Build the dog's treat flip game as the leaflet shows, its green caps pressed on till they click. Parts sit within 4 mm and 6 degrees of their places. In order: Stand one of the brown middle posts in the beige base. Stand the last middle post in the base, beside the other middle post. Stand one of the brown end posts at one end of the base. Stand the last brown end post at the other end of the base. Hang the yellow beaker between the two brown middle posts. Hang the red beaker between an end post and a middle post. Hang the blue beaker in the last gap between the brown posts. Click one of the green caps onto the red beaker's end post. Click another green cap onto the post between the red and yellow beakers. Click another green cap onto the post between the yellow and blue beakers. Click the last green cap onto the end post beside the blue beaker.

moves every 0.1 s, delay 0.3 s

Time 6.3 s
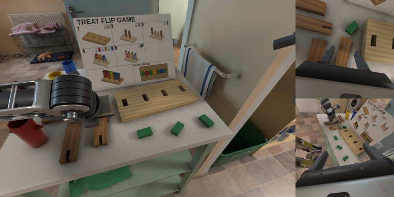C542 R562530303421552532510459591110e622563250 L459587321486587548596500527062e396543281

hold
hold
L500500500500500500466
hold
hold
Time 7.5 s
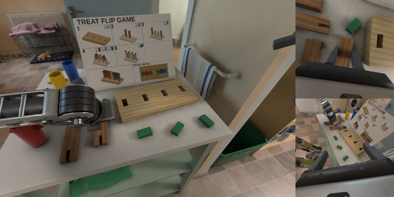C542 R562530303421552532510459591110e622563250 L458592323487587548596500526039e395546280

R487519523480513511500 L505475513498490489500
R479520527479515511487 L508474518497485484500
R471519529479516511500 L511476522496481480500
R464516529479516511489 L513480523495478478500
R460514528481516510500e506477517 L514485522493477479500
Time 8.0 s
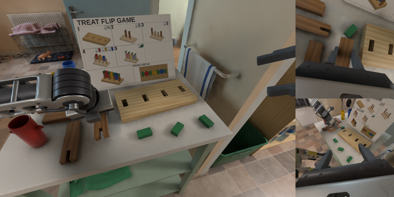C542 R559537311419548533528484595083e621565248 L459584326491588546594492534039e395542281

R459512526483516509490e496493528 L514489520492477480500
R458510524485516508500e486506537 L515492519491475481500
R456508523486516508494e480510541 L515494518491474482500
R455506521487516507500e474514543 L515496517490474483500
R455505519487516507500 L515497516489473483500
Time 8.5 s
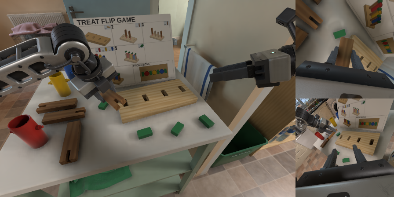C542 R540546326420546539554525580049e622557255 L466574337509593536564467569039e400542285

R453504518487518508500 L515497515489474484500
R452504517488520508500 L514497513489477487500
R454503515489520508500 L510498510492483490500
R459501512490519507500 L505498506495489494500
R469500507493515505500 L502499502498494497500
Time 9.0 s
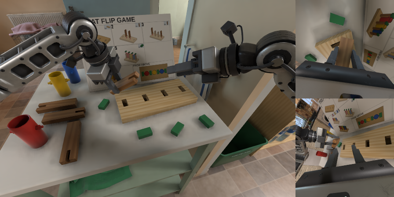C542 R516550337427547550569551552043e607565278 L474572347524594525512472595039e409545290

R481500503496510504500
R492500501
R497500501500502501500 L500500500
hold
R500500499
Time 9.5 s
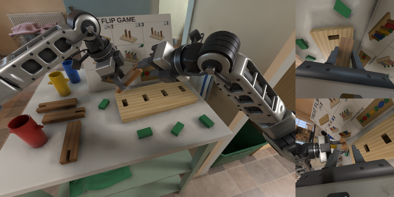C542 R497552342439549562573565521043e585570292 L477571350529593522491480598039e412545292

hold
hold
R497503504
R492506508
R487510513500499499500
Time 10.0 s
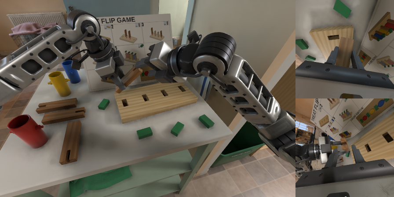C542 R496551342439548563573566520043e584571293 L477571350529593522491480598039e412545292

R484513516
R485512515
R487510512
R491507509
R495505506
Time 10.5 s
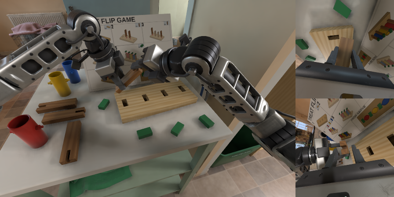C542 R492555347439549563573565520043e580572294 L477571350529593522491480598039e412545292

R498502503
hold
hold
R500500500500500500465
hold
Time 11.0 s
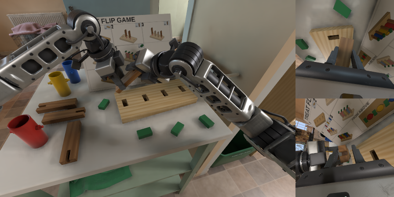C542 R487559352439549563573565520043e576573295 L477571350529593522491480598039e412545292

hold
hold
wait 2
L500500500500500500519
hold
hold
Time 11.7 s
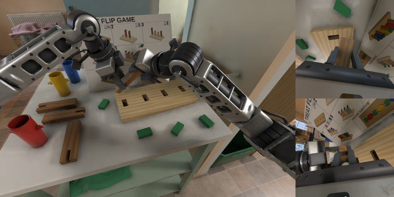C542 R487559352439548563573565521018e576573294 L477571350529593522491480598039e412545292

hold
L499498500
L498495499
R502499500500499498500 L497490498
R506498502500498494500 L495483496
